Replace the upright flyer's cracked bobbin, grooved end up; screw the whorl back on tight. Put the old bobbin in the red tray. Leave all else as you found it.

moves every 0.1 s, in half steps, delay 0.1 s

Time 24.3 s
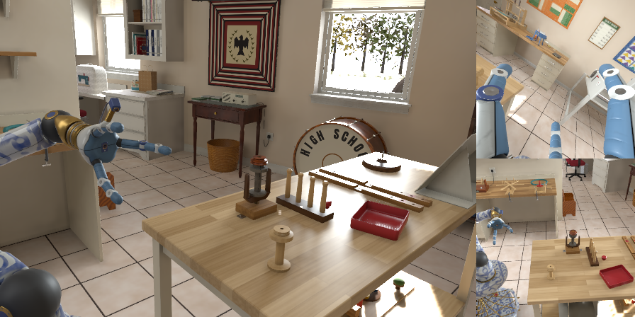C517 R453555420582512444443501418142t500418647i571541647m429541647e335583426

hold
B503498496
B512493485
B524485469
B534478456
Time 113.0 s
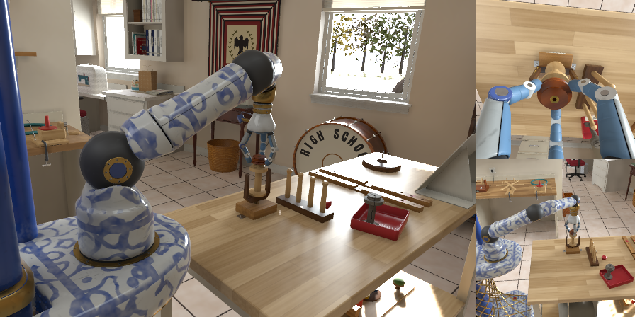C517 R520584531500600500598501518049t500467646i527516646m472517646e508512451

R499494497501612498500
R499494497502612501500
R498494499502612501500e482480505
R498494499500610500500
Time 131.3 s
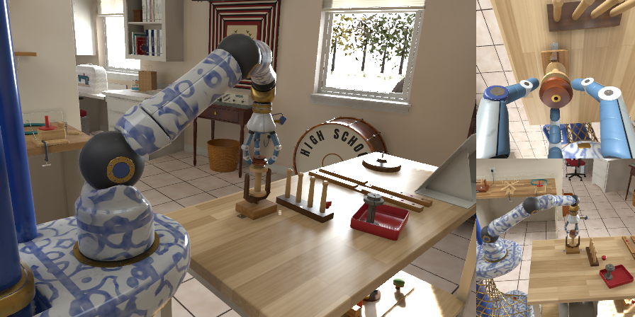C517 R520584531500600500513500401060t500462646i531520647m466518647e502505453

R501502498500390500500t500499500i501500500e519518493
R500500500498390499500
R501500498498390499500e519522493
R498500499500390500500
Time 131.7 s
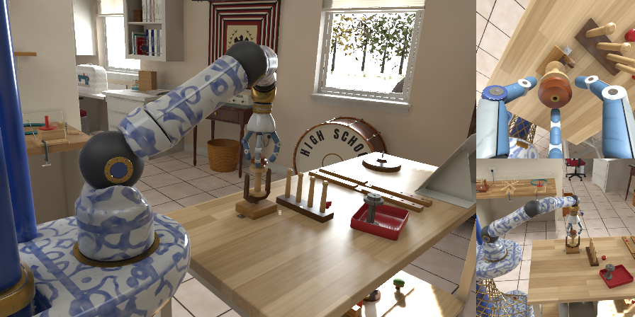C517 R520584531500600500584500445069t500458647i537522647m463521647e506508451

R501500498500390500500
R500500500500390500500e515520495
R500500500500390500500
R501500498500388500500
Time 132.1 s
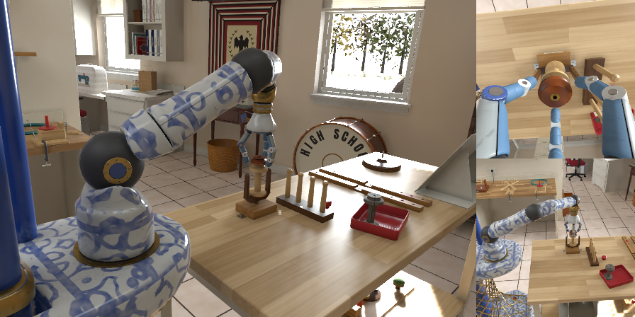C517 R520584531500600500598500521069t500458647i537522647m463521647e509512450

R501500498498388499500e514520497
R500500500498390499500
R499500502500398500500
R500500500500434500500
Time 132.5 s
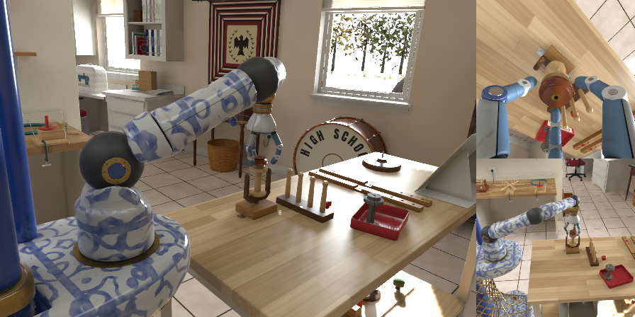C517 R520584530500600500561500579069t500458647i537522647m463521647e512516449

R500500500500474500500
R500500500
Re503506499
hold
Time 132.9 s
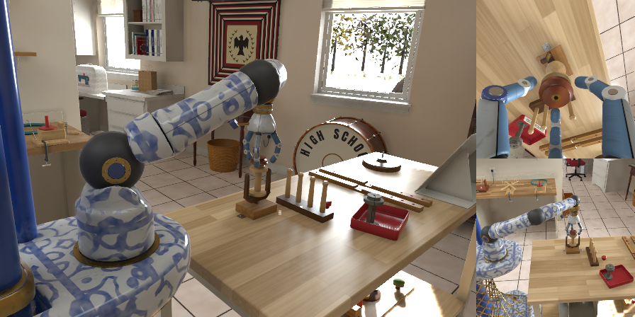C517 R520584531500600500525500597069t500458647i537522647m463521647e512517449

hold
Rt500503500i498498500m503499500
R500500500500502500500t500509500i493496500m508496500
R500500500500504500500t500512500i490494500m511494500
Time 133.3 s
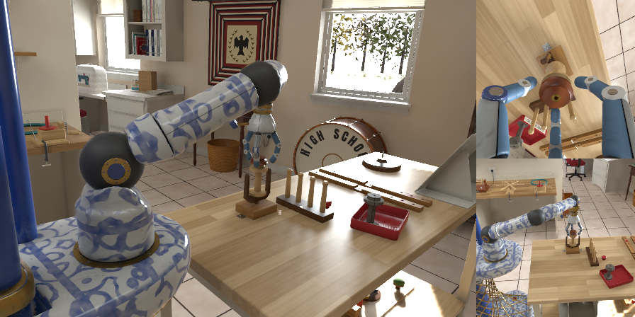C517 R520584531500600500526500597067t500459647i536521647m464521647e513518449

Rt500512500i490494500m511494500
R500498500500504500500t500511500i489494500m510494500
R500500500500510500500t500506498i493496498m506496498
R500500500500542500500t500516493i480488491m519489490
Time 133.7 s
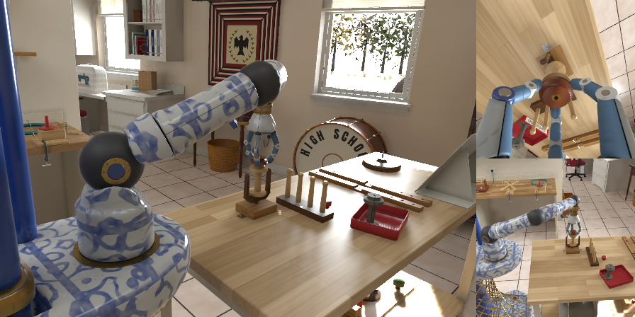C517 R520584531500600500529500596050t500468648i530517648m472516648e513518449

R500500500500576500500t500526488i469482482m530482482e493488503
R500500500500596500500t500528487i466481480m532481480
R500498500500600500500i467482481m531481481
R500498500500600500500e489484502
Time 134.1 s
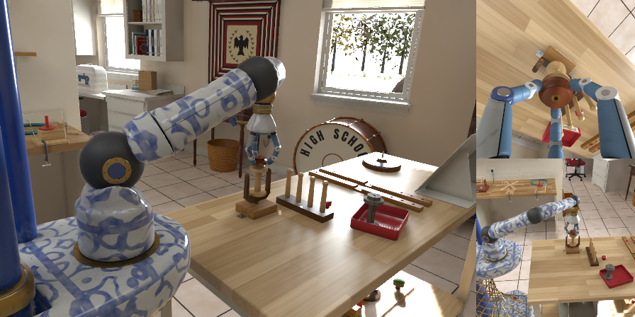C517 R520584530500600500574500567047t500468647i529516646m474516646e511516450

R500496500500600500500t500527488
R501496503500600500500m530481482
R501496503501600498500e488484504
R502496501501602498500i464489482m526475482
